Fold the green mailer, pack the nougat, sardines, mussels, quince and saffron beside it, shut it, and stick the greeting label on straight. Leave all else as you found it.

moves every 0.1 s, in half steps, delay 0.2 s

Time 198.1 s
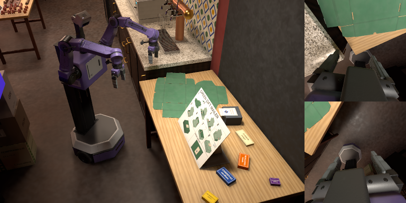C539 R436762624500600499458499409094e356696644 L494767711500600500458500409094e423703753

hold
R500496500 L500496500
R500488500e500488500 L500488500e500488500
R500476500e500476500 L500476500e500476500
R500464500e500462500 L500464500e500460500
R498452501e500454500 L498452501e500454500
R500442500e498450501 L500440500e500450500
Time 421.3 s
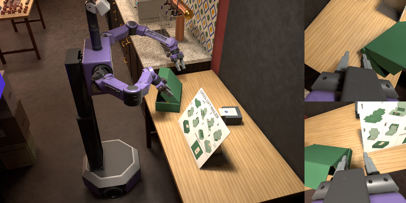C539 R522764602562577511515502401049e470704515 L550779693534582454417503444038e454713741

R428448588498516510490e541420599 L478486393516540513488
R423476595498516512500e541428616 L472510392517540511500
R424500602500514512490e539438629 L468528394517542511487
R431522605500514512500e535452641 L465544398517542511500
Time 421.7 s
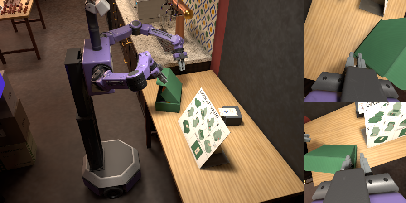C539 R513749614558581505506502400029e476689528 L549772675515589456405500468013e463708729

R441540608500514510490e530472646 L468552408515540510500
R457552611498514512500e528494648 L477538438511526508500
R469560611500514512491e522514643 L488520470
R483566613500514512500e517530636
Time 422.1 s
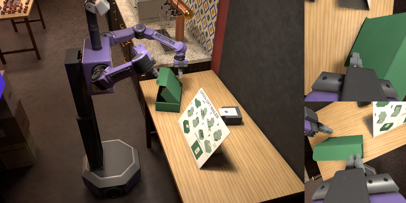C539 R501751632553585499496501400009e482679553 L543778657499593464400496493000e471710715

R490568606500514510500e512540621 L500500502500500500500
R497548574e506534582
hold
R501506508
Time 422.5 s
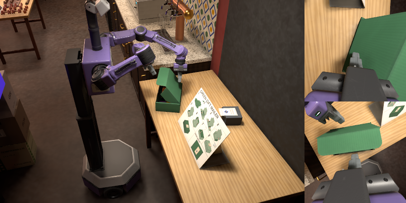C539 R497762651546589493487499401000e485683577 L542780653495594466400494498000e472711711

hold
hold
R483510503 L473524506
R469522507 L448546510
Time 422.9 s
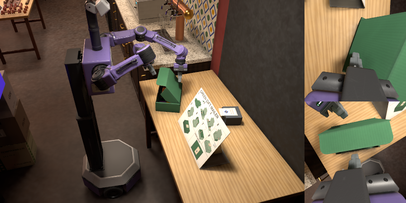C539 R496765655545589493485500401000e486685582 L542780653495594466400494498000e472711711

R467542505 L440556511e482508552
R479558503 L452544507e486516538
R500568498 L471532504e493512519
R515568496 L486520502e497508510
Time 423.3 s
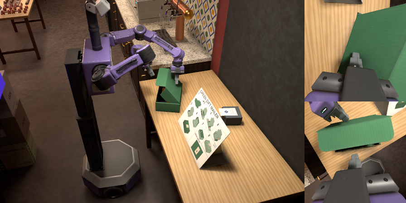C539 R493768656545589493486500401000e485685585 L535786654496594466400495498000e470711717

R521560497
R521554497e514538502
R518548499e512536500 L498506500
R519544497e510534498
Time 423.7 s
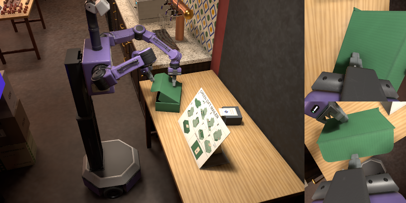C539 R494780656545589493486500401000e487692588 L532790655496594466400494498000e469713720

R521538495 L498506500
R525534496 L498506500
R531526495
R533522495 L498506500
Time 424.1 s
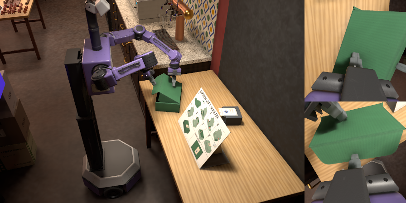C539 R497788656545589494486500401000e489698588 L531791655495594466400494498000e469713720

R533514495 L498506500
R533508495 L498508500
R525502496
hold
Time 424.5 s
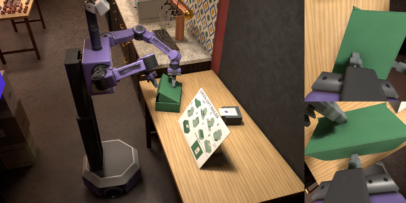C539 R501792655545589494486500401000e490701587 L531791655496594466400495498000e469713720

R509500497
hold
hold
hold
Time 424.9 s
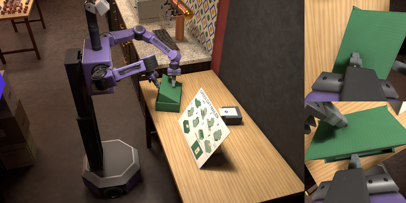C539 R504793655545589494486500401000e490701586 L531791655496594466400495498000e469713720

R504504499 L496508499
R502510498e502510502 L494514499
R498518500e504518501 L494518501
R494524501e501516508 L492522501
R492524501e501516508 L494522501
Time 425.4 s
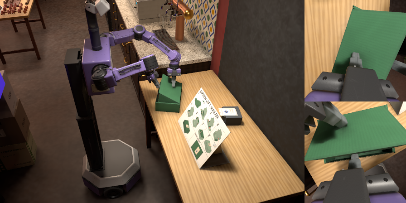C539 R504793655545589494486500401000e490702587 L531792655496594466400495498000e469713720

R486520502e498508512 L494524501
R466498499e497492508 L496524499
R445474491e493470505 L496528499
R444448471e492446485 L496530499
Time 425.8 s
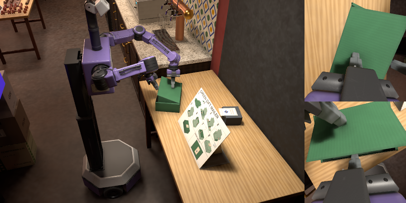C539 R502797655545589494486500401000e490704588 L530794655496594466400495498000e469715721

R455434449e494436461 L498530500
R470428433e495434439 L500528500
R478430432e494440432 L502526498
R485450451 L502522498
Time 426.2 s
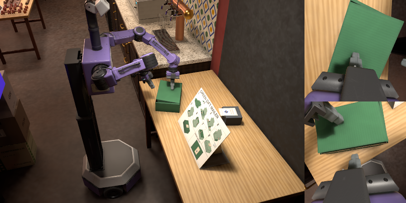C539 R493791651545589494486500401000e489697586 L529799655495594466400494498000e469717720

L502518498
hold
L502510500
L502482500
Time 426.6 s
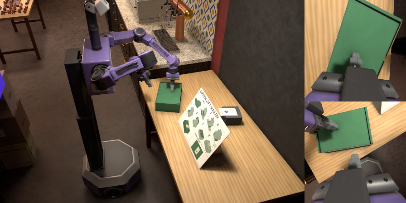C539 R489781642545589494486501401000e489689577 L529801655496594466400495498000e469718720

L502454500
L502448498
hold
hold
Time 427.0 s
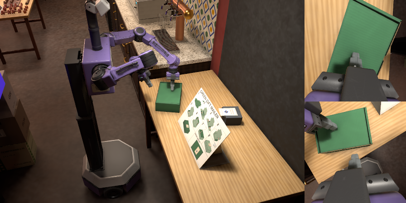C539 R490781642545589494486500401000e488689577 L529798655495594466400494498000e469716720

hold
hold
hold
hold
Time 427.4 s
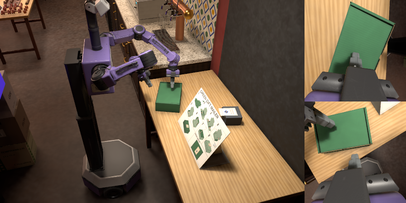C539 R490781642545589494486500401000e488689577 L529794655495594466400494498000e468714721

R515506466 L479490505493488507510
R535514432e507508428 L462482508488476514509
R549520406e508514398 L450478512483468520500
R547522402e502518393 L448476510483466522505
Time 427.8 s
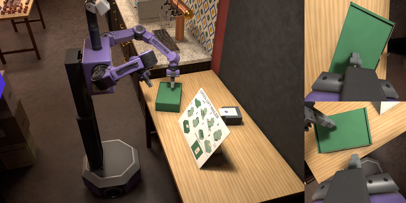C539 R490781641545589493486500401000e489689576 L528794655495594465400493496009e468713722

R547520402e494516394 L446476512482464524500
R547520404e486518395 L445476514482464524504
R547520406e480520396 L447476514481464521500
R544520410e474520403 L448476512481466521504
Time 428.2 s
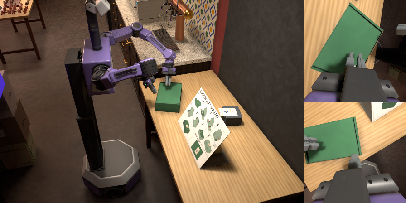C539 R499785624545589494486500401000e489692557 L519790657492589455405480478013e462711731

R530514436 L450476512481466521500
R515506468 L448476512482466524505
L447476514482466524500
L449476516481466521504
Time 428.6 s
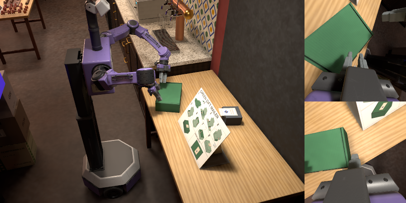C539 R507788608545589494486500401000e485695540 L510786659493582443415465461021e454710741

L451476515481466521500e436510549
R500500500 L450476512481464521504
L450476512483466522500
L450476512483466522504
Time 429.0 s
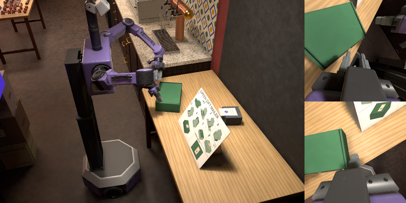C539 R507788607545589493486500401000e485695540 L501781662496574433431449449030e444710750

L451476515483466522500
L451476515481466521505
L451476515481466521500
L451474515481466521504
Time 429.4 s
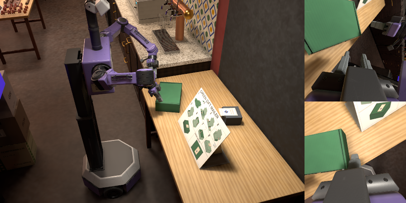C539 R507788607545589493486500401000e485695540 L492777664502566425450436442038e431711757

L451476515483466522500
L455476513483468522500
L468484509488478514500
hold
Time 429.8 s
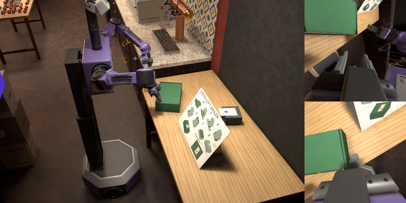C539 R507788607545589493486500401000e485695540 L483773667511558419472424442047e415714761

hold
hold
hold
hold
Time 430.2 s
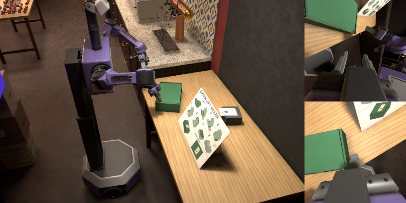C539 R507788607545589493486500401000e485695540 L479771669516554417483419444047e407716762

B502500497
B510500486
B520499470
R507504497 L508502497500500502500 B531499454
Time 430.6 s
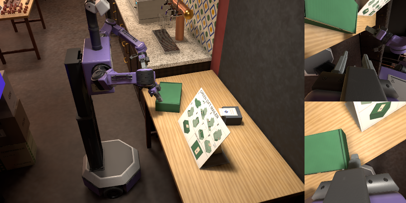C539 R507788607545589493486500401000e485695540 L480771668516554417482419444047e408716762

L511504495 B540498443
B547497434
B551497426
R498500498 B552496425
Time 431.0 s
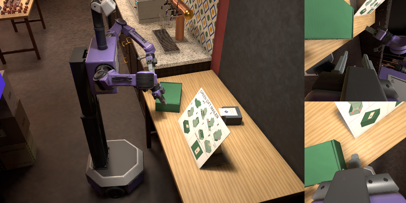C539 R516788595544589488474500403000e486695531 L495770659506554416476419446047e435715761

B551496426
B548497431
B543498442
B535498452
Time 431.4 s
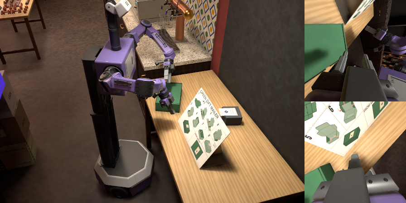C539 R527788571540589479454500411000e484695514 L522771638487554417466419453047e484715750

B525499464
B513499480
R495496504
L494496506
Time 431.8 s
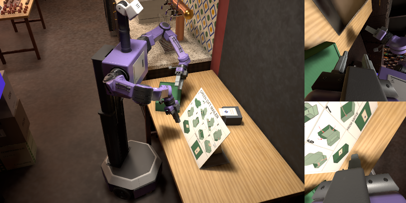C539 R533789553537589474442500419000e482695504 L537771620475554420459419458047e517715737

R498496505
hold
hold
hold
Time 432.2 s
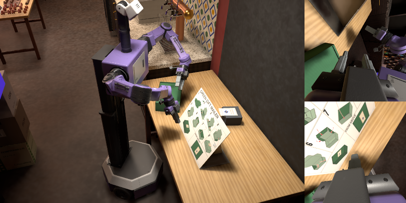C539 R533788553537589473441500419000e482695503 L537770620475554420458419459047e518716736

hold
hold
hold
hold
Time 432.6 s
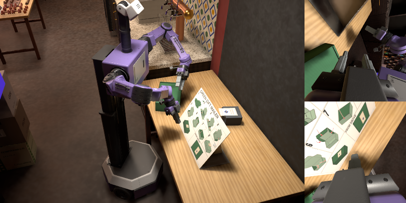C539 R533788552537589473441500419000e482695503 L538771619475554420459419458047e518716736

hold
L490508531505492513500
L478514565507484527500
L474520590509478537500
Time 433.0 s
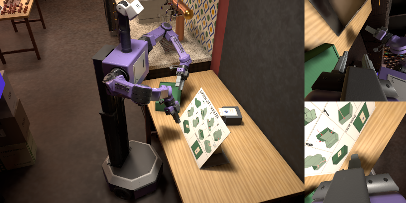C539 R533788552537589473441500419000e482695503 L538771619475554420459419458047e518716736

L478520595505476539500
L504518590497474535500
L533514582487470530500
L564506569478468521500
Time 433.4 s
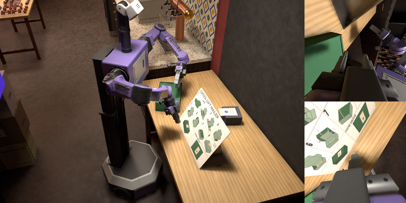C539 R533788552537589473441500419000e482695503 L534773632474553419479415451047e503721743

L586502557470468512500
L600496543466470506500
L607496534465468504500
L612498516468466505500
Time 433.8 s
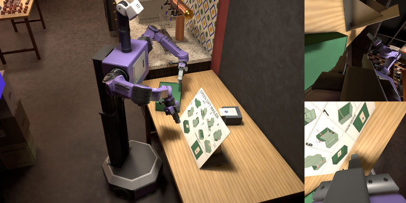C539 R533788552537589473441500419000e482695503 L543775645484540410500408460047e492724746

L611502497474464509500
L608510470483464517500
L603516449492462524500
L594526429500464532500
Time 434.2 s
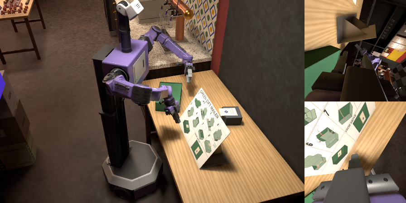C539 R533788552537589473441500419000e482695503 L562774649501520402510403480047e500724744

L583530416506466534500
L573532406507468538500
L571532405507468538500
L571532405507468538500
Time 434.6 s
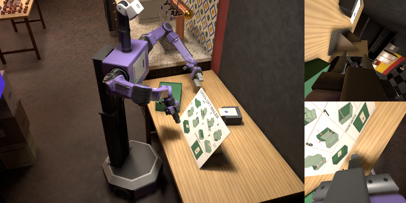C539 R533788552537589473441500419000e482695503 L580778638518519404530405487047e521714735

L571532405509470537500
L569532406509470537500
L569530406507470538500
L569530406506468536500
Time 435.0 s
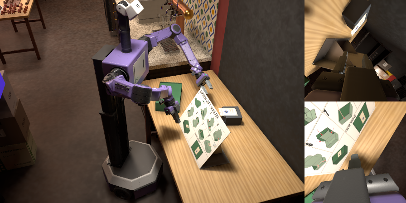C539 R533788552537589473441500419000e482695503 L593783622531528409552415491047e535713721

L564528412506470534500
L541520437504480524500
L518510468503490514500
hold
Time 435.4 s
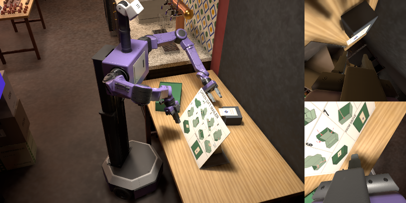C539 R533788552537589473441500419000e482695503 L605789606539540417570429499047e545717707

hold
hold
L498524488
L500548475
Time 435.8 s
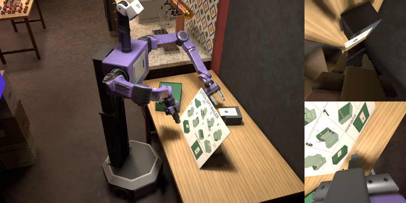C539 R533788552537589473441500419000e482695503 L608790602540543419574433501047e547719703

L505558465
L512546462
L515530465
L513518472
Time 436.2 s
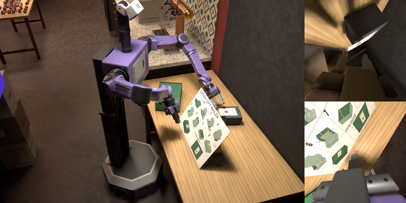C539 R533788552537589473441500419000e482695503 L608796598540543419575433501047e548723699

L511504483
L512494492
L512486498
L511484500
